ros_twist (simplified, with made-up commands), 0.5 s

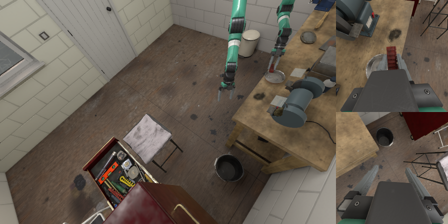R 488 -449 169, 31 -16 -94, -3 -99 16, 80. L 338 -5 148, 52 -36 -78, -58 -81 -2, 27. Base. Camera 1004 -809 1106, -51 -7 -86, 22 95 -21

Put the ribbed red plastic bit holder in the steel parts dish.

right_twist: {linear: {x: 0.000, y: 0.000, z: 0.000}, angular: {x: 0.00, y: 0.00, z: 0.00}}
right_gripper: {position: 0.080}
left_twist: {linear: {x: 0.000, y: 0.000, z: 0.000}, angular: {x: 0.00, y: 0.00, z: 0.00}}
left_gripper: {position: 0.022}
cmd_vel: {linear: {x: -0.032, y: 0.097}, angular: {z: 0.007}}
